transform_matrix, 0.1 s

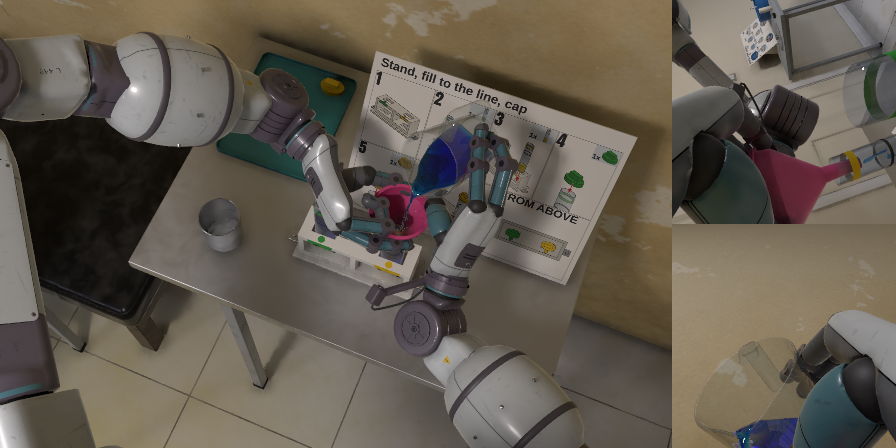R 732 278 317, 65 75 10, 38 -44 81, 83, tips 21 5 153, 29 113 158, 5 105 154. L 643 291 227, 61 -72 -33, 76 65 -2, 46, tips 22 -12 153, 21 -102 155, 9 -54 84. Camera 226 3 1281, 29 30 -91, 71 -70 -1
right matrix: -0.653 0.385 0.652 0.732 0.489 -0.443 0.751 0.278 0.578 0.810 0.101 0.317; gripper: 0.083; thumb: 0.021 0.005 0.153; index: 0.029 0.113 0.158; middle: 0.005 0.105 0.154
left matrix: -0.226 0.760 0.609 0.643 0.236 0.649 -0.723 0.291 -0.945 -0.020 -0.326 0.227; gripper: 0.046; thumb: 0.022 -0.012 0.153; index: 0.021 -0.102 0.155; middle: 0.009 -0.054 0.084

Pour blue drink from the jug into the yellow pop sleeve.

right matrix: -0.653 0.384 0.652 0.732 0.489 -0.443 0.751 0.278 0.578 0.810 0.102 0.318; gripper: 0.068; thumb: 0.024 0.043 0.149; index: 0.029 0.100 0.159; middle: 0.006 0.093 0.152
left matrix: -0.226 0.760 0.609 0.643 0.236 0.649 -0.723 0.291 -0.945 -0.019 -0.326 0.227; gripper: 0.031; thumb: 0.022 -0.020 0.153; index: 0.022 -0.094 0.155; middle: 0.009 -0.055 0.082
